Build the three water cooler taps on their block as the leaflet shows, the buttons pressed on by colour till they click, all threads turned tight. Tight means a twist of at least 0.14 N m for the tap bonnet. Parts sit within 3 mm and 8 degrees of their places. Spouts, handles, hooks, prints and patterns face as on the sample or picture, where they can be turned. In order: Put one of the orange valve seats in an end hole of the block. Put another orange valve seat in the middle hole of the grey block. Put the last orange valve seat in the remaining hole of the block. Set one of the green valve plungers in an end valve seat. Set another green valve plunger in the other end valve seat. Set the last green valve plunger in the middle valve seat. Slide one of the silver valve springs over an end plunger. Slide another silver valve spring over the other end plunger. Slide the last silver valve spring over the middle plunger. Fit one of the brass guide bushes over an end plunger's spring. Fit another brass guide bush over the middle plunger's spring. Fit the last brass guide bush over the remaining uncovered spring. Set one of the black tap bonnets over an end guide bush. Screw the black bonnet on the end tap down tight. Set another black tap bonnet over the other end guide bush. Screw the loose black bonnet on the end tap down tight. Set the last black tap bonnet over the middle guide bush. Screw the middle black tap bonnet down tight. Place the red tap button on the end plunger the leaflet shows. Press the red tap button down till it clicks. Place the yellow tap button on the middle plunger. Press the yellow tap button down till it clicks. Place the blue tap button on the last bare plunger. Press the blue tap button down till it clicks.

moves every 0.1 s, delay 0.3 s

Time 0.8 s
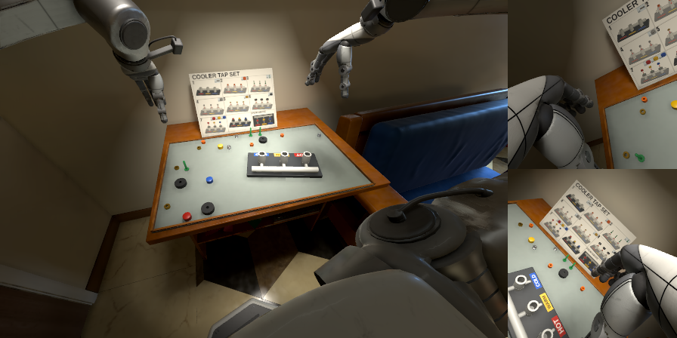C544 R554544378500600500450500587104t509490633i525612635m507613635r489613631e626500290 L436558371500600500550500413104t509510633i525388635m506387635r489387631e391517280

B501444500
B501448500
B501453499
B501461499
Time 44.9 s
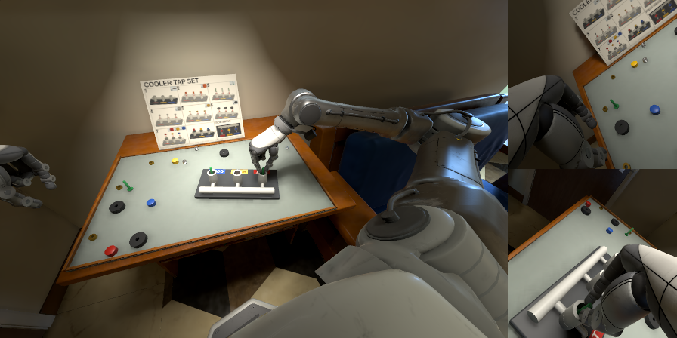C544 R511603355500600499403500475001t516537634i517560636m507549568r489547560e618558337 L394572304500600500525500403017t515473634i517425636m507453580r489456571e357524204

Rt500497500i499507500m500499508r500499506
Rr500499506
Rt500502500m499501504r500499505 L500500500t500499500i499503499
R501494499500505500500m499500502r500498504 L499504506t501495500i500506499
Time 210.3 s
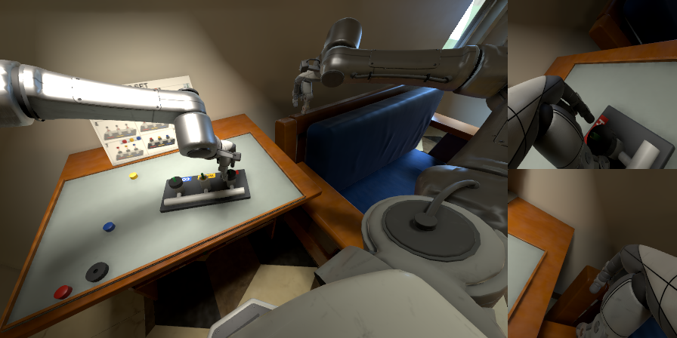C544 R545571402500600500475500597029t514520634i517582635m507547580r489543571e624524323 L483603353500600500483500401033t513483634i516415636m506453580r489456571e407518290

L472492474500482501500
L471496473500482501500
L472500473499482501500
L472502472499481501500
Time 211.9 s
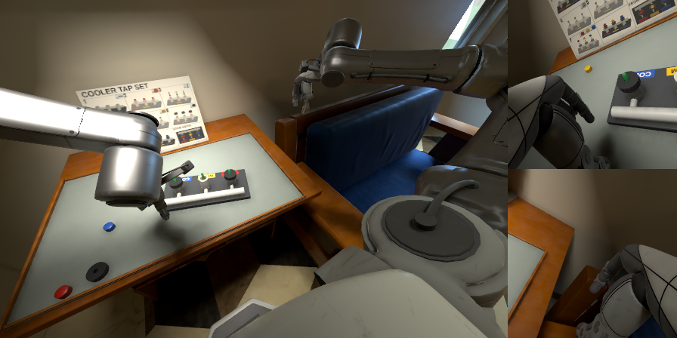C544 R545571402500600500475500597029t514520634i517582635m507547580r489543571e624524323 L439600312501600501581500441033t513484634i516415636m506453580r489456571e392503272

L472510473499482500500
L472510473499481501500
L472511474500481501500
L473512474500482500500
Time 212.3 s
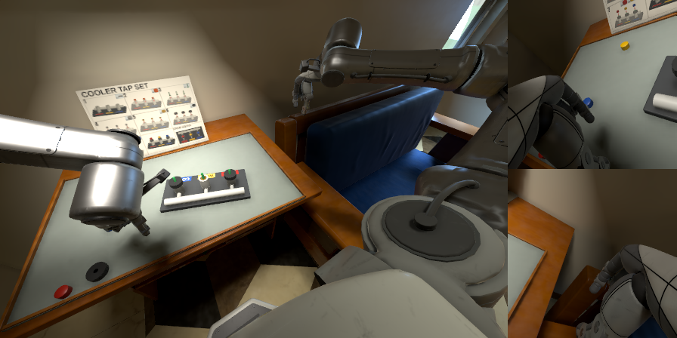C544 R545571402500600500475500597029t514520634i517582635m507547580r489543571e624524323 L427604301500600501594500465033t513484634i516415636m506453580r489456571e386505268

L473512474499482500500
L474512475499482500500e485510485
L477512478500482500500e488509487
L482512482500482501500
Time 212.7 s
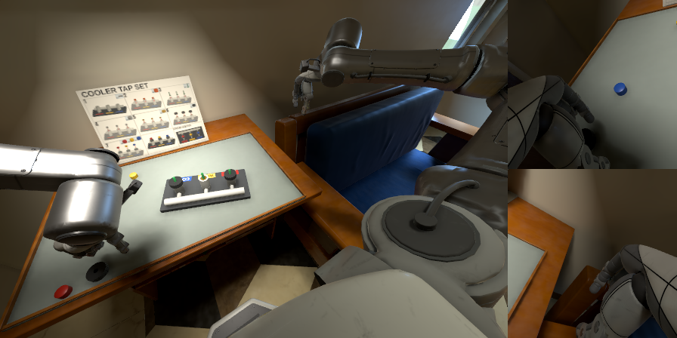C544 R545571402500600500475500597029t514520634i517582635m507547580r489543571e624524323 L415609290500600501600500493033t513484634i516415636m506453580r489456571e378510261

L489512489499484501500
L494511495499488500500
L498506498500494500500
hold
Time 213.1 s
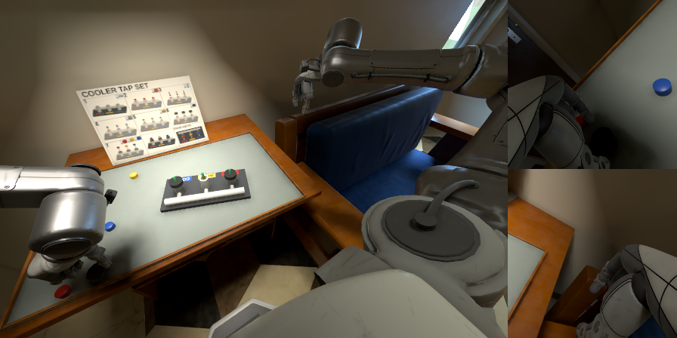C544 R545570402500600500475500597029t514520634i517582635m507547580r489543571e624524324 L406615282500600500598500520033t513484634i516415636m506453580r489456571e373514256

hold
L500505499
L500511499t500498500i500502500
L500510499t501495500i500505500
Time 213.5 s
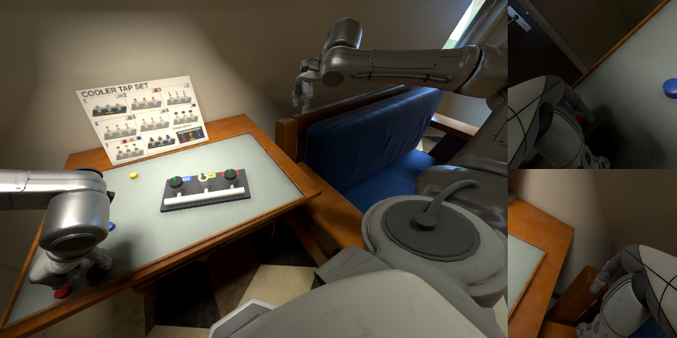C544 R545570402500600500475500597029t514520634i517582635m507547580r489543571e624524323 L405617281500600500596500528033t513484634i516415636m506453580r489456571e372517256

L500507499i500506500
Lt501496500i500506500
Lt501497500i500506500
Lt501497500i500506500
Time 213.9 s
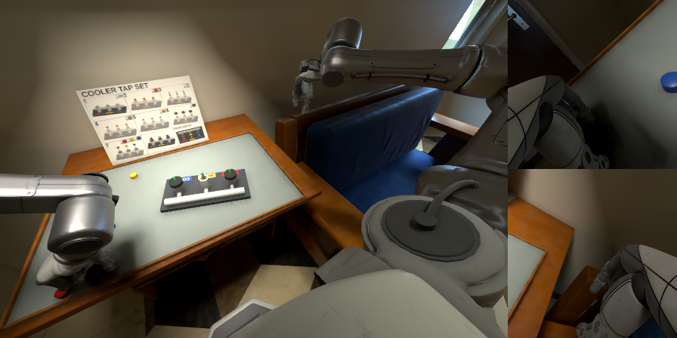C544 R545570402500600500475500597029t514520634i517582635m507547580r489543571e624524323 L405621281500600500596500528029t513481634i516418636m506453580r489456571e372520258

Lt501497500i500506500
Li500505499
Lt500491498i501511497m500500498r500500498
Lt501484496i502517495m501500496r500500497
Lt501482496i502517496r500500497
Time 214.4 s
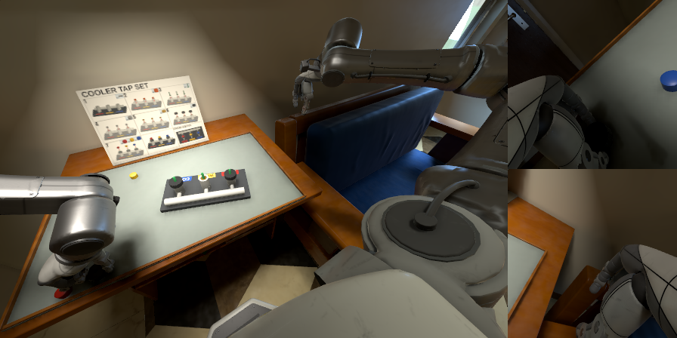C544 R545570402500600500475500597029t514520634i517582635m507547580r489543571e624524323 L405621281499600500596501528024t514478634i516422636m506453580r489456571e372520258

Lt501484497i501514497m500500497r500500497
L499500499t501490499i501509499m500500497r500500497
Lt500492499i501507499m500500497r500500497
Lt500492499m500500497r500500497
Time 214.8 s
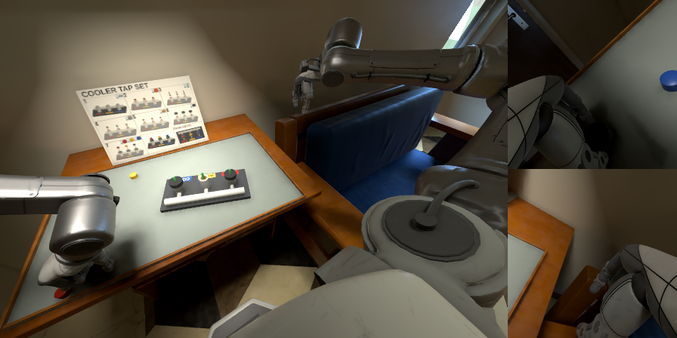C544 R545570402500600500475500597029t514520634i517582635m507547580r489543571e624524323 L405621281500600500596500528022t514477634i517425635m507453576r489456568e372520258

Lt500492498m500500497r500499497
Lt500492498m500500497r500499497
L501496500500502500500t500492498m500499498
L504488503500506500500t500492499m500499498r500499499
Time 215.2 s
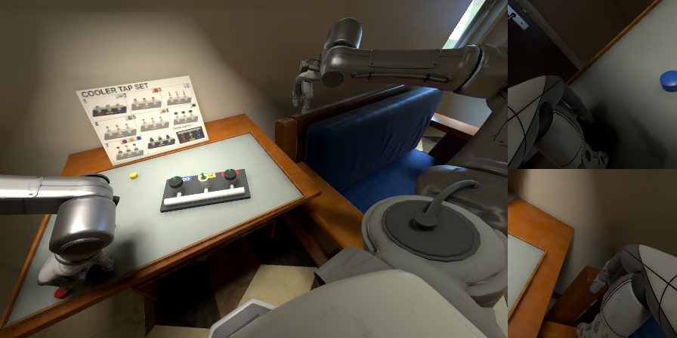C544 R545570402500600500475500597029t514520634i517582635m507547580r489543571e624524323 L405621281500600500596500528022t514477634i516424636m507453573r489456565e372520258

L511482511500511500500
L520480521500515500500
L526480529500517500500
L529482533500517500500t500492499m500499500r500499499e524485522
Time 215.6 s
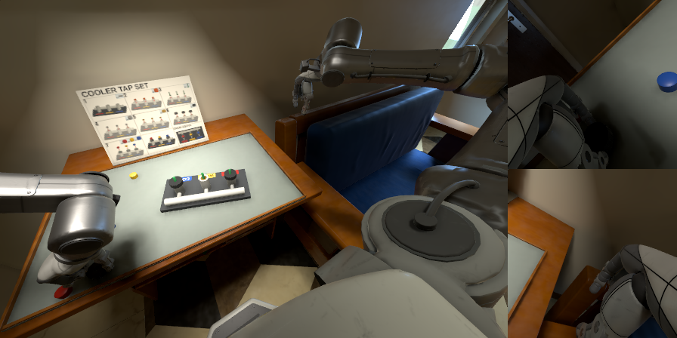C544 R545570402500600500475500597029t514520634i517582635m507547580r489543571e624524323 L406619282500600500597500524023t514478634i516424636m507452570r489455562e372519258

L530483534500517500500t500492499
L530483534501518499500t500492499
L530484534501518499500t500490498i501509498
L530485535501517499500t500488498i501511498m500500499
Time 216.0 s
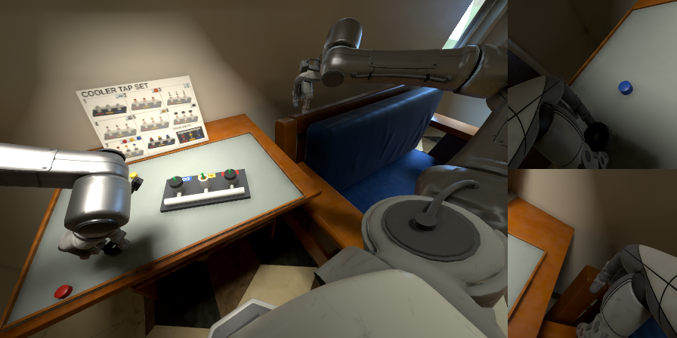C544 R545570402500600500475500597029t514520634i517582635m507547580r489543571e624524323 L416611295499600500600501500023t514478634i516424636m507452569r489454561e381512266

L531486535501517499500t501486497i502513497
L531486535501517500500t501485497i502515496e522493515
L531486535501518500500t501483497i502516496e522493513
L530487535501518499500t501482496i502517495e519497512
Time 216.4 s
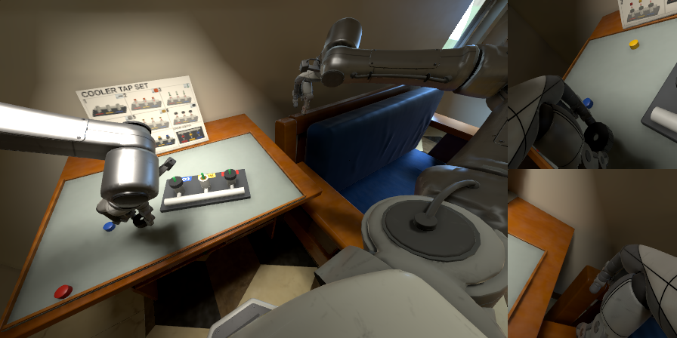C544 R545570402500600500475500597029t514520634i517582635m507547580r489543571e624524323 L430604311499600500596500473023t514477634i516424636m507451569r489454561e390508273

L530488536501518499500t501482496
L530488536501517499500t501482496
L530490535501517499500t501482496i502516496
L529493533501517499500t501482496
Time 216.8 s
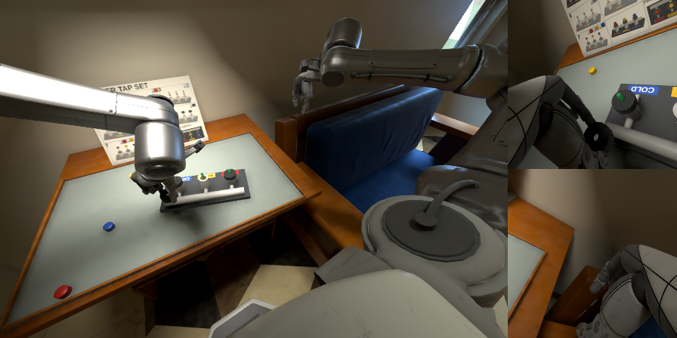C544 R545570402500600500475500597029t514520634i517582635m507547580r489543571e624524323 L443598327499600499586500449023t514477634i517425635m507451568r489454561e399505279

L523497526501516499500t501482496
L514503517501513499500t501482496
L507505508501509499500t501482496
L502503502t501482496
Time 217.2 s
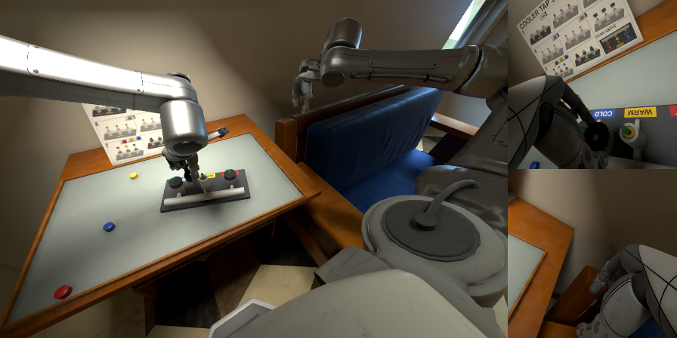C544 R545571402500600500475500597029t514520634i517582635m507547580r489543571e624524323 L457594342499600499570500428023t514477634i517425635m507451568r489454561e407506285

Lt501485497i501514497
Lt500490498i500508498r499500499
L499499499501500500500t500492499i500507499
Lt500492499i501507499
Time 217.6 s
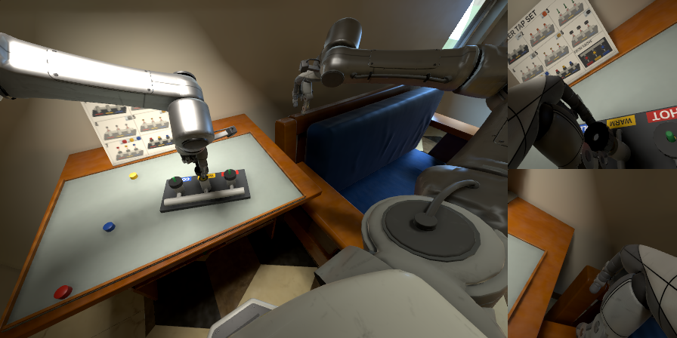C544 R545571402500600500475500597029t514520634i517582635m507547580r489543571e624524323 L461596348500600499559500419023t514477634i517425635m507451568r489454561e408508287

Lt500492499r500500501
L499501498t500492499m500500501
L498502499t500492498
L497504500t500492498
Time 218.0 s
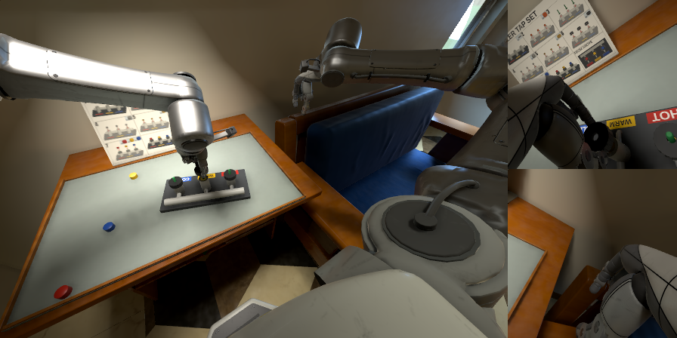C544 R545571402500600500475500597029t514520634i517582635m507547580r489543571e624524323 L461596348500600500559500419023t514477634i516424636m507451568r488454560e408508287

L498506499t500492498
L500510498t500492499
L500516498t500493499
L500517499t500493499
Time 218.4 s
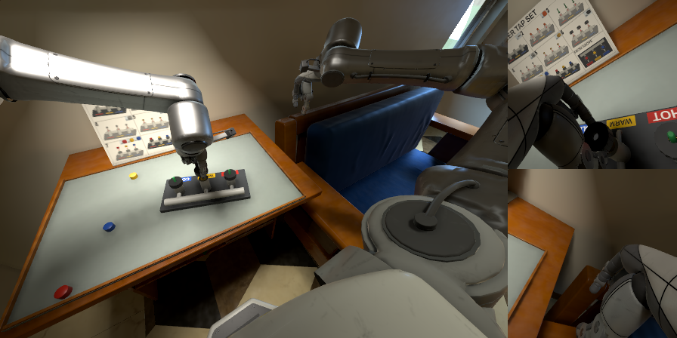C544 R545571402500600500475500597029t514520634i517582635m507547580r489543571e624524323 L460597348500600500559500419023t514477634i516424636m507451569r489454561e408509287

L500511499t500492499
L500505498t500492499
Lt499491499i501509498
Lt500490498i502511497m500500499
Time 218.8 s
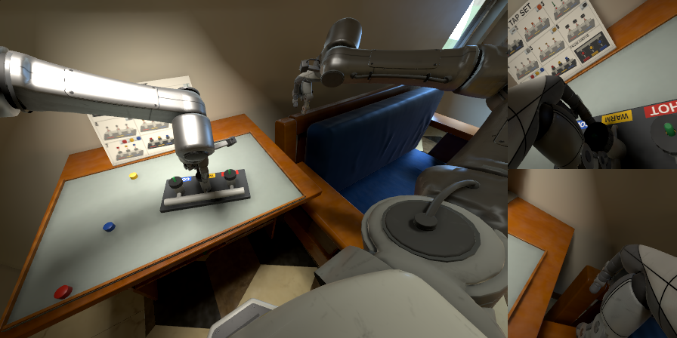C544 R545571402500600500475500597029t514520634i517582635m507547580r489543571e624524323 L460603348500600500559500419023t514477634i516424636m507451569r489454561e408513289

Lt500492499i501508499
Lt500490498i501509498
L500499499500508500500t500487498i501511498
L500500500500522500500t500489498i501510498r500500499
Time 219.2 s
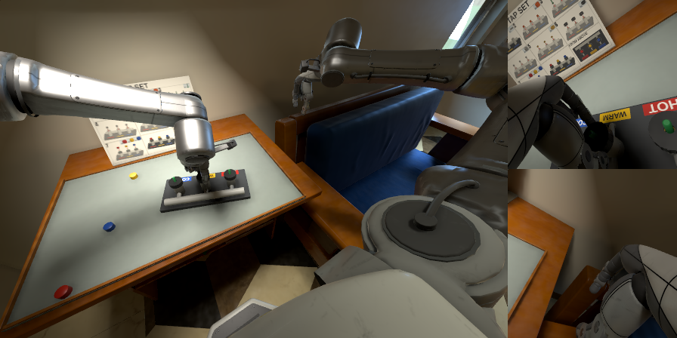C544 R545571402500600500475500597029t514520634i517582635m507547580r489543571e624524323 L460605348500600500559500419023t514478634i517425635m507451568r489454561e409514289

L499500500500531499500t500495499i501505499
L499499499500534499500t500499500i501500500r500500501e473503484
L500499499500527499500t500501500i500499500r500500501
L500499499501513500500i500499500
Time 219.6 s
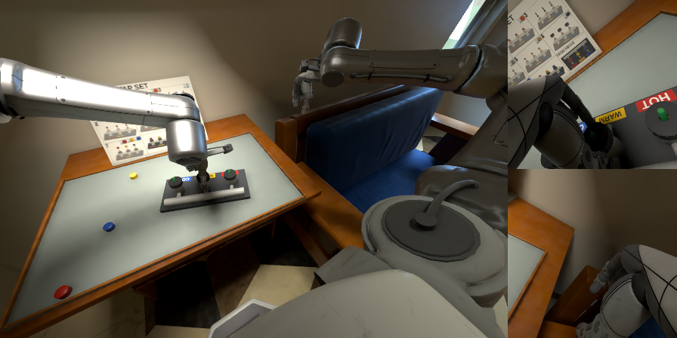C544 R545571402500600500475500597029t514520634i517582635m507547580r489543571e624524323 L460605348499600500541500409023t514478634i516425635m507451568r489454560e405514288

L500499499500492499500t500501500i500499500
L500499499500469499500t500501500i500498500
L500498499500455500500t499504500i500496500
L500498499500451501500i500497500
